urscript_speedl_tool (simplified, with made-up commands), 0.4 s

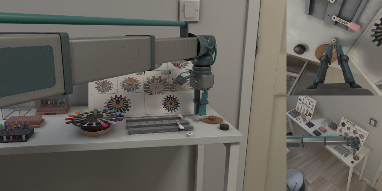R 200 285 881, 0 100 0, -52 0 85, 13. Base. Camera 323, 0 25 97, 100 1 0

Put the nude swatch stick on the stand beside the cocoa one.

speedl(in_tool([-0.001, 0.001, 0.041, 0.00, 0.00, 0.00]), a=5)
rq_move(221)
set_base([0.000, 0.000, 0.000])
